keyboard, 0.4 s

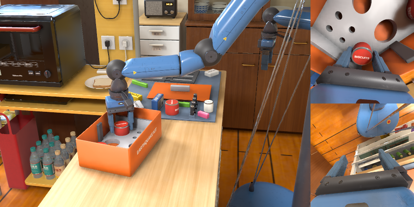R 503 587 1689, 0 100 0, -43 0 -90, 94. L -145 661 1239, 0 100 1, -96 0 -27, 61. Base. Camera 707, -1 42 91, 100 3 0

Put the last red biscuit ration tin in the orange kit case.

L> d1 r7
